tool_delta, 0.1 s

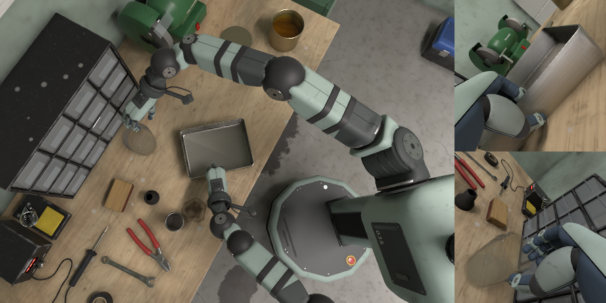R -217 825 256, -13 99 -11, -72 -17 -67, 32, tips 12 17 104, 18 62 105, 3 62 106, -10 62 102. L -12 945 135, -6 93 36, 17 36 -92, 0, tips 13 -30 103, 18 -40 105, 3 -41 103, -11 -40 103. Camera 965, 2 98 21, 100 -2 0

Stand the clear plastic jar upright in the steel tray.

R500500500500500500501t500500500i500501500m500499500r500500500 L500498497501500500500t503475488i498516492m501505498r501507497
